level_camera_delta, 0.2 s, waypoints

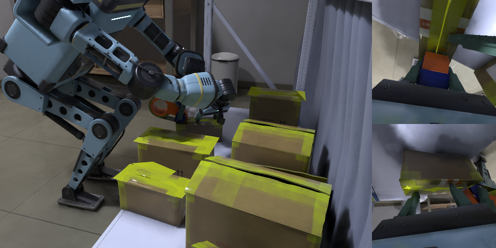R 87 499 1206, -27 76 59, -91 -1 -41, 75. L -23 482 1217, -27 96 1, -4 0 -100, 58. Base. Camera 899, 0 40 92, 100 0 0

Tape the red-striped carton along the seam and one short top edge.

R499509502500501499501 L494507498500500519491 B500500500
